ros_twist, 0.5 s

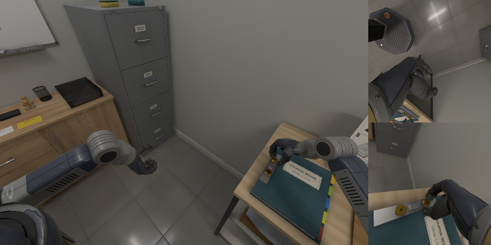R 557 -304 58, 0 -1 -100, 96 28 0, 27, tips 16 25 124, 24 67 125, 6 67 126, -10 40 66, -21 40 59. L 446 217 102, 84 -34 -43, 43 -9 90, 47, tips 15 -16 124, 21 -78 125, 4 -78 125, -13 -78 122, -28 -80 109. Base. Camera 115 16 595, 73 14 -66, 19 -98 0

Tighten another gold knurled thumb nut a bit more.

right_twist: {linear: {x: -0.073, y: 0.048, z: 0.009}, angular: {x: 0.01, y: 0.00, z: 1.58}}
right_gripper: {position: 0.026}
right_thumb: {thumb_x: 0.000, thumb_y: 0.000, thumb_z: 0.000}
right_index: {index_x: 0.000, index_y: 0.000, index_z: 0.000}
right_middle: {middle_x: 0.000, middle_y: 0.000, middle_z: 0.000}
right_ring: {ring_x: 0.000, ring_y: 0.000, ring_z: 0.000}
right_little: {little_x: -0.001, little_y: -0.002, little_z: 0.001}
left_twist: {linear: {x: 0.000, y: 0.000, z: 0.000}, angular: {x: 0.00, y: 0.00, z: 0.00}}
left_gripper: {position: 0.047}
left_thumb: {thumb_x: 0.000, thumb_y: 0.000, thumb_z: 0.000}
left_index: {index_x: 0.000, index_y: 0.000, index_z: 0.000}
left_middle: {middle_x: 0.000, middle_y: 0.000, middle_z: 0.000}
left_ring: {ring_x: 0.000, ring_y: 0.000, ring_z: 0.000}
left_little: {little_x: 0.000, little_y: 0.000, little_z: 0.000}
cmd_vel: {linear: {x: 0.000, y: 0.000}, angular: {z: 0.000}}
